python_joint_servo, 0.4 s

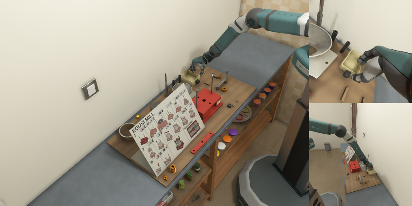R joints 68 91 58 -6 0, 321 -616 112, 0 0 -100, 37 -93 0, 41, tips 15 19 125, 24 75 126, 6 75 125. Torso joints 965. Base. Camera 1087 696 1378, -23 -67 -71, -91 40 -8
arm.servo_j([1.193, 1.590, 1.008, -0.106, 0.000])
arm.gripper.move(0.041)
arm.move_thumb(0.015, 0.019, 0.125)
arm.move_index(0.024, 0.075, 0.126)
arm.move_middle(0.006, 0.075, 0.125)
torso.move(0.965)
base.move(0.000, 0.000, 0.000)

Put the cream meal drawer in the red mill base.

arm.servo_j([1.190, 1.744, 0.814, -0.058, 0.001])
